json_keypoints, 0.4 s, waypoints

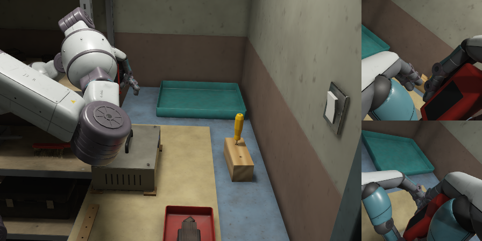R 537 -81 1083, 1 -1 -100, 100 3 1, 36, tips 22 28 153, 34 84 155, 9 83 155. L 566 -72 1045, 1 -92 -39, -100 -2 0, 106, tips 22 6 153, 30 -121 155, 6 -121 154. Base. Camera 76 -1203 1549, 50 74 -45, 84 -54 3
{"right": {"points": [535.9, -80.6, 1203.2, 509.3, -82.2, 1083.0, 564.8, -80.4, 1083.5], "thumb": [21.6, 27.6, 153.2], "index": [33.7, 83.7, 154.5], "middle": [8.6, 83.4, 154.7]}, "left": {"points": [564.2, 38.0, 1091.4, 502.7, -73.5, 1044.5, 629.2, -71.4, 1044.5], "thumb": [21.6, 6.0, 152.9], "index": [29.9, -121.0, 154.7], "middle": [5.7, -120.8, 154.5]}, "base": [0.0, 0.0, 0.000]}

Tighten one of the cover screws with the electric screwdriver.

{"right": {"points": [546.6, -85.4, 1204.0, 526.8, -86.8, 1083.9, 567.9, -85.5, 1084.1], "thumb": [24.6, 62.6, 142.9], "index": [31.7, 66.2, 149.5], "middle": [7.7, 66.0, 148.1]}, "left": {"points": [564.3, 38.0, 1091.5, 503.7, -73.4, 1044.6, 628.4, -71.4, 1044.5], "thumb": [21.5, 4.6, 153.2], "middle": [5.7, -121.0, 154.5]}, "base": [0.1, 0.1, 0.000]}
